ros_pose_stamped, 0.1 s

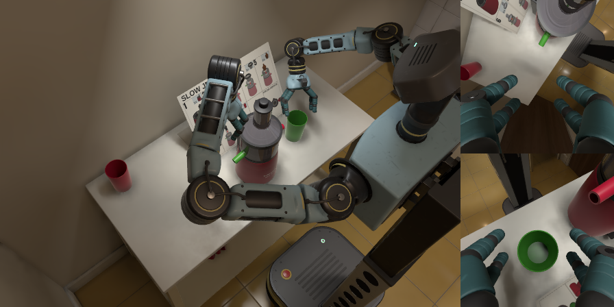R 452 -139 161, -54 32 -78, 51 86 -1, 85, tips 19 -51 131, 19 51 131, -19 51 131, -19 -51 131. L 423 238 421, -1 0 -100, -87 -49 0, 50, tips 18 33 131, 19 -34 131, -19 -32 131, -19 33 131. Base. Camera -80 660 1337, 40 -35 -85, -65 -76 1
right_pose: {position: {x: 0.4524, y: -0.1394, z: 0.1605}, orientation: {x: -0.250, y: -0.909, z: -0.086, w: 0.322}}
right_gripper: {position: 0.0851}
right_thumb: {thumb_x: 0.0187, thumb_y: -0.0507, thumb_z: 0.1311}
right_index: {index_x: 0.0186, index_y: 0.0506, index_z: 0.1307}
right_middle: {middle_x: -0.0186, middle_y: 0.0507, middle_z: 0.1311}
right_ring: {ring_x: -0.0186, ring_y: -0.0509, ring_z: 0.1309}
left_pose: {position: {x: 0.4234, y: 0.2385, z: 0.4207}, orientation: {x: -0.862, y: 0.507, z: 0.004, w: 0.000}}
left_gripper: {position: 0.0505}
left_thumb: {thumb_x: 0.0183, thumb_y: 0.0329, thumb_z: 0.1309}
left_index: {index_x: 0.0186, index_y: -0.0338, index_z: 0.1314}
left_middle: {middle_x: -0.0186, middle_y: -0.0324, middle_z: 0.1313}
left_ring: {ring_x: -0.0186, ring_y: 0.0328, ring_z: 0.1313}
base: {forward: 0.0000, left: 0.0000, turn_left: 0.000}

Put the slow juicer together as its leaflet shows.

right_pose: {position: {x: 0.4526, y: -0.1394, z: 0.1563}, orientation: {x: -0.250, y: -0.909, z: -0.086, w: 0.322}}
right_gripper: {position: 0.0856}
right_thumb: {thumb_x: 0.0187, thumb_y: -0.0509, thumb_z: 0.1311}
right_index: {index_x: 0.0186, index_y: 0.0510, index_z: 0.1307}
right_middle: {middle_x: -0.0186, middle_y: 0.0511, middle_z: 0.1310}
right_ring: {ring_x: -0.0186, ring_y: -0.0512, ring_z: 0.1306}
left_pose: {position: {x: 0.4232, y: 0.2385, z: 0.4209}, orientation: {x: -0.862, y: 0.507, z: 0.003, w: 0.000}}
left_gripper: {position: 0.0501}
left_thumb: {thumb_x: 0.0183, thumb_y: 0.0334, thumb_z: 0.1308}
left_middle: {middle_x: -0.0186, middle_y: -0.0328, middle_z: 0.1313}
left_ring: {ring_x: -0.0186, ring_y: 0.0334, ring_z: 0.1313}
